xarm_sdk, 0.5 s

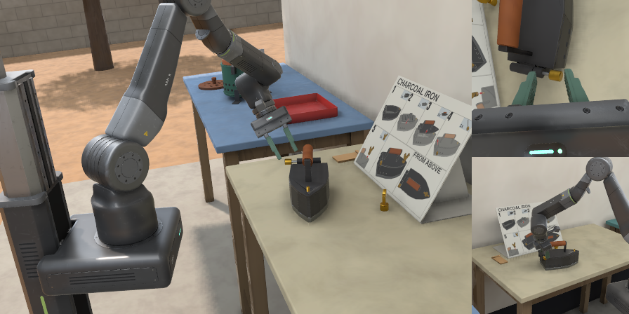R 465 315 910, 38 -37 -85, -92 -14 -36, 41. Camera 418 -1144 1469, -6 93 -36, 99 3 -10
arm.set_servo_cartesian([465.4, 314.8, 910.1, -157.2, -23.2, -91.0])
arm.set_gripper_position(317)

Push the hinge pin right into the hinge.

arm.set_servo_cartesian([477.5, 316.0, 899.7, -165.2, -22.9, -94.0])
arm.set_gripper_position(440)
